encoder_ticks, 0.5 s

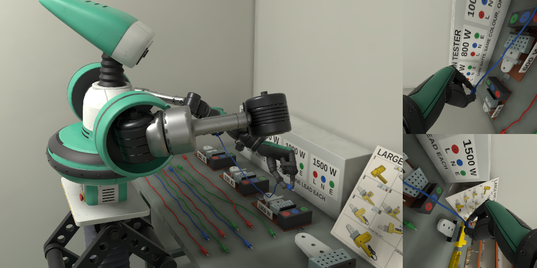R joints 105 23 -116 106 52 -107 79, 478 -164 976, -9 -68 -72, 98 -19 5, 1, tips 14 35 125, 16 59 126, 7 44 67, -10 41 60, -22 40 54. L joints 60 72 -69 127 21 -78 35, 488 324 976, 19 60 -78, -97 24 -6, 2, tips 14 -33 125, 16 -56 126, 6 -44 67, -10 -41 60, -21 -40 54. Torso joints 293. Base. Camera -220 -1143 1559, 38 86 -34, 91 -41 -2
3238,2315,729,3254,2645,829,2947,1,14,35,125,16,59,126,7,44,67,-10,41,60,-22,40,54,2734,2870,1262,3495,2287,1160,2448,2,14,-33,125,16,-56,126,6,-44,67,-10,-41,60,-21,-40,54,293,0,0,2048

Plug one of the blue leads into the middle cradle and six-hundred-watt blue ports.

3235,2260,806,3240,2704,886,3280,0,14,41,123,17,52,124,7,44,67,-10,42,59,-21,40,55,2765,2903,1273,3357,2416,1405,2187,0,15,-40,123,17,-50,124,6,-44,67,-10,-41,60,-21,-40,55,292,0,0,2048
